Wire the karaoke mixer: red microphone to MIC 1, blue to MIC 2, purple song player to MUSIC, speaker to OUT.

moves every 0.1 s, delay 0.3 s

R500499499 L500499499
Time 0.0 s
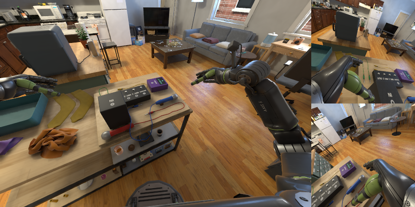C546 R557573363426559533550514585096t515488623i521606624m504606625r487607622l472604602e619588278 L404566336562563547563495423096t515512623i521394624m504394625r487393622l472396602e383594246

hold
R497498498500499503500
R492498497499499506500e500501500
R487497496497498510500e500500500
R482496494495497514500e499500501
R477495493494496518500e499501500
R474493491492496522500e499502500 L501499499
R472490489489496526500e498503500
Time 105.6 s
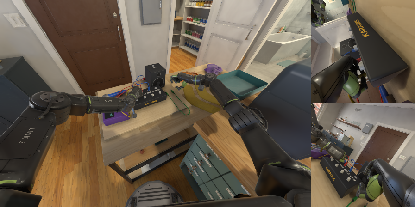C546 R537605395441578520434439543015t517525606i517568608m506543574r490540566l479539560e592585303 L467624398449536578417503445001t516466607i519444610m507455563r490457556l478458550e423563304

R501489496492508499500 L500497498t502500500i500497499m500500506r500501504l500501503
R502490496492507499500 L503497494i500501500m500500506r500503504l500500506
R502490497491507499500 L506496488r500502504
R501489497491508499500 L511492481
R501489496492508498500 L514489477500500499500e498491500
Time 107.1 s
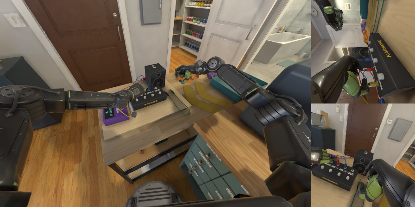C546 R541592390453588502459476588015t517525606i517568608m506543574r490540566l479539560e606568300 L476614386474562574414520453014t517473606i517432608m507456574r490460566l479461560e412553299

R501490497491507498500 L510480499492506485500
R502491497492507499500 L511480499492506485500
R502492497494506499500 L511480501492506485500
R502494497495504499500e497491503 L512480502492506485500
R500496498 L513478503492506485500
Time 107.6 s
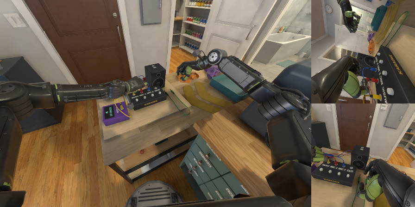C546 R542587389454589494472493596015t517525606i517568608m506543574r490540566l479539560e605562302 L482606385501577564417536457014t517473606i517432608m507456574r490460566l479461560e408548297

L514478503492506485500
L515477504492505485500
L515478504492505486500
L512481503494505488500
L509486502496503491500
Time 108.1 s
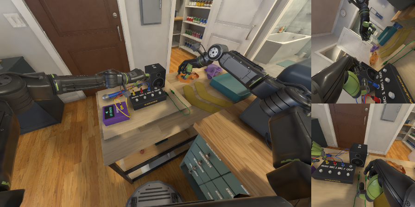C546 R543585388455589490478500598015t517525606i517568608m506543574r490540566l479539560e605558302 L491595386530582550425552459014t517473606i517432608m507456574r490460566l479461560e412542298

L504493501498501495500
hold
hold
L499499498500500500500
hold
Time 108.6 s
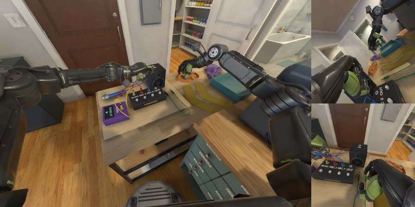C546 R543585388455589490478500598015t517525606i517568608m506543574r490540566l479539560e605558302 L497586387548579539433561458014t517473606i517432608m507456574r490460566l479461560e417541300

B500500501
B501500509
B503500523
B505500539
B507501553
B508501563
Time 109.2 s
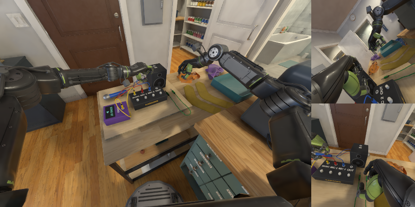C546 R543585388455589490478500598015t517525606i517568608m506543574r490540566l479539560e605559301 L497586387548579538433561458014t517473606i517432608m507456574r490460566l479461560e417541301

B509501568
B508501568
B508501563
B507500555
B505500544
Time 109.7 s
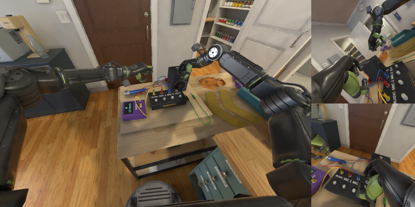C546 R543585388455589490478500598015t517525606i517568608m506543574r490540566l479539560e604559302 L497587387548579538433561458014t517473606i517432608m507456574r490460566l479461560e417541300

B503500528
B502500511
hold
R501499499500501500500 L501499499
hold
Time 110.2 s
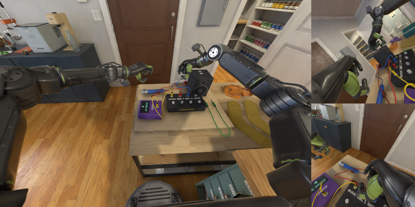C546 R543585388455589490478500598015t517525606i517568608m506543574r490540566l479539560e605558301 L497586387548579538433561458014t517473606i517432608m507456574r490460566l479461560e417541300

hold
hold
R510504495500504500500
R523511491500509499500
R535517488500513499500
